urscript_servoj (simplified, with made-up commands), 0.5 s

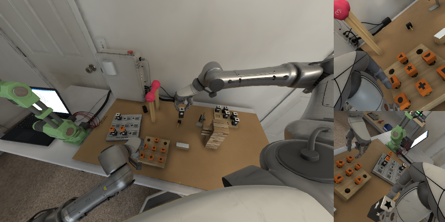R joints 60 84 -65 135 92 -43 -8, 495 -231 253, -1 0 -100, 34 94 -1, 11, tips 16 32 134, 17 69 135, 7 49 67, -11 47 60. L joints 16 29 -62 138 3 -90 45, 397 37 101, 0 0 -100, -86 51 0, 17, tips 15 -27 134, 17 -75 135, 7 -47 79, -11 -44 72. Torso joints 750. Base. Head -18 48. Camera 128 -27 697, 64 -21 -74, -31 -95 0
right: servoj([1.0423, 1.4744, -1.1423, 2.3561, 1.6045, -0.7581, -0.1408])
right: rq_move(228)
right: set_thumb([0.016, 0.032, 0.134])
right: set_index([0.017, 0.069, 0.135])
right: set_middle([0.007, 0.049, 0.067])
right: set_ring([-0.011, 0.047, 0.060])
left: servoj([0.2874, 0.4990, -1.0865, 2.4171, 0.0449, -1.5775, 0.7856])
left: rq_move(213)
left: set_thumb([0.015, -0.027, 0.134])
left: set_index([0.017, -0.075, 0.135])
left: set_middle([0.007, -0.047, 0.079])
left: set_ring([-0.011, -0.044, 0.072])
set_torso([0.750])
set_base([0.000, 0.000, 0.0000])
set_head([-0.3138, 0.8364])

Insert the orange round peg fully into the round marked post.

right: servoj([1.0917, 1.0634, -1.2199, 2.2533, 1.2430, -0.8537, 0.1880])
right: rq_move(255)
right: set_thumb([0.018, 0.050, 0.128])
right: set_index([0.019, 0.052, 0.130])
right: set_middle([0.007, 0.048, 0.068])
right: set_ring([-0.011, 0.046, 0.061])
left: servoj([0.2691, 0.4955, -1.1031, 2.3900, 0.0163, -1.5533, 0.7880])
left: set_index([0.016, -0.075, 0.135])
left: set_middle([0.007, -0.047, 0.080])
left: set_ring([-0.011, -0.043, 0.071])
